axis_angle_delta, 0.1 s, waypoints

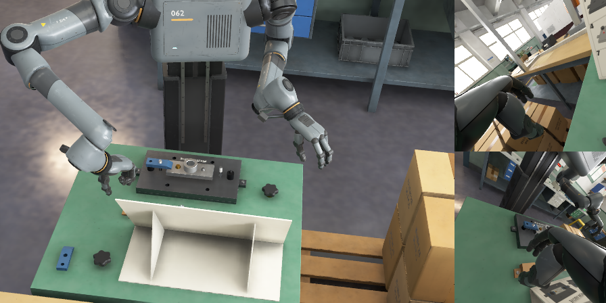R 400 -252 105, 0 0 -100, -67 74 0, 46, tips 17 16 124, 26 78 125, 6 78 124, -13 40 67. L 363 308 132, 27 21 -94, -73 -59 -34, 58, tips 16 -9 124, 27 -84 125, 6 -84 124, -13 -41 67. Base. Camera 1655 -152 1350, -74 12 -67, 12 99 5

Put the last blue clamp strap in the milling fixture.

right position: 4.9 -4.3 -0.5; rotation: 0.01 0.00 -1.00 13.1; gripper: 4.6; thumb: 0.0 0.2 -0.1; index: 0.0 0.0 0.0; middle: 0.0 0.1 0.0; ring: 0.0 0.0 -0.1
left position: 0.1 0.1 0.0; rotation: 0.08 0.15 0.99 2.9; gripper: 5.8; thumb: 0.0 0.0 0.0; index: 0.0 0.0 0.0; middle: 0.0 0.0 0.0; ring: 0.0 0.0 0.0
base: 0.0 0.0 -0.1
